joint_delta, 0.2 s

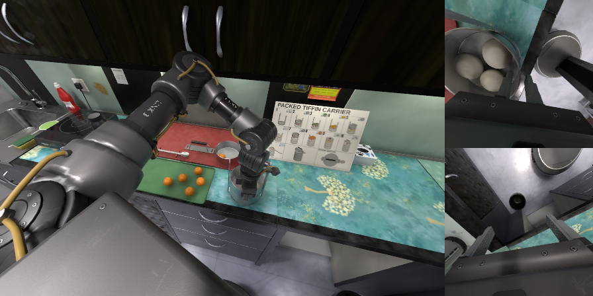R joints -4 132 -6 119 -58 31 128, 355 -524 327, 0 0 -100, 0 100 0, 110. L joints 100 17 -120 115 -62 -2 -61, 443 143 98, 0 1 -100, -91 -41 0, 26. Torso joints 798. Base. Head 33 44. Camera 119 44 658, 61 39 -69, 54 -84 0

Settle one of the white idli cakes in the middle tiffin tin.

R500500500500500500500500 L517503509511492516508500 B500500500
